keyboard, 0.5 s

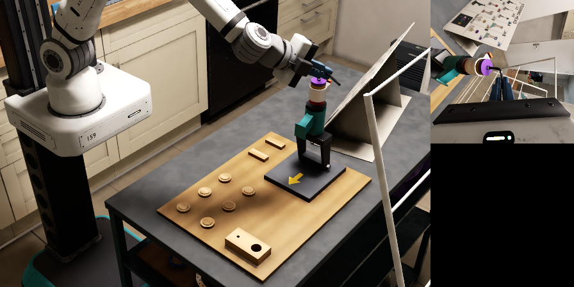R 252 630 1168, 82 50 29, 47 -87 17, 4. Base. Camera 969, -1 58 81, 100 2 0

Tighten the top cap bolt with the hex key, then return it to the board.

> a4 s1 e9 x4
